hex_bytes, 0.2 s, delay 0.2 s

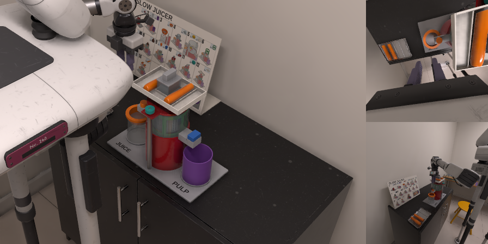R -131 961 1357, 0 100 -1, 75 0 -67, 27. Base. Camera 1267, 3 66 75, 100 -5 0

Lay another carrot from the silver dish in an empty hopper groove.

82E64D99E800800800C08800800800
